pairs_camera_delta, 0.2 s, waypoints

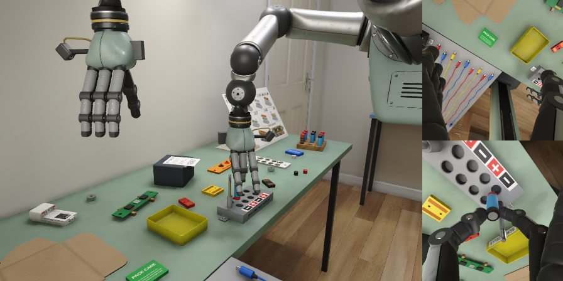R 75 102 813, 0 96 28, 21 27 -94, 13, tips 0 -16 144, 23 87 141, 0 14 146, -23 87 141. L -165 -41 531, 1 96 27, 13 -27 95, 126, tips 0 76 145, 23 -74 147, 0 -74 147, -23 -74 147. Base. Camera 428, -1 -96 -27

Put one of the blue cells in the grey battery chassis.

R: position x=+3 y=+5 z=-1 rotation rx=+0.0 ry=+0.2 rz=-0.6 grip=-12 thumb thumb_x=+0 thumb_y=+11 thumb_z=-4 index index_x=+0 index_y=+2 index_z=-1 middle middle_x=+0 middle_y=-19 middle_z=-8 ring ring_x=+0 ring_y=+2 ring_z=-1 | L: position x=+0 y=+0 z=+0 rotation rx=-0.1 ry=+0.0 rz=+0.0
